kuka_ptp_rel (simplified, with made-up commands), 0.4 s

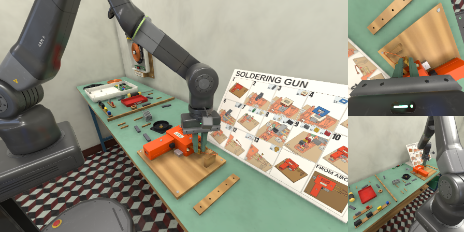R joints 36 54 76 0 50 85, 481 -381 65, 0 0 -100, -86 51 1, 14. Torso joints 487. Base. Camera 179 -667 402, 52 72 -47, 79 -61 -5

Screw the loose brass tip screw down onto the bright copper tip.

PTP_REL {A1 -0.03, A2 -0.08, A3 0.20, A4 -0.08, A5 -0.27, A6 -47.20}
